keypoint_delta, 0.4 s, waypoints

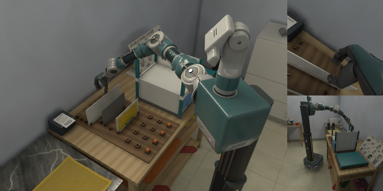R -253 1034 1296, 3 100 -3, -82 4 58, 34, tips 15 23 124, 24 71 125, 6 71 125, -10 40 66, -21 39 59. Base. Camera 2010, 0 64 77, 100 0 0

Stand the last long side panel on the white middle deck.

R499520500501501501501501501t500500500i500500499m500500500r500500500l500500500 B500500500
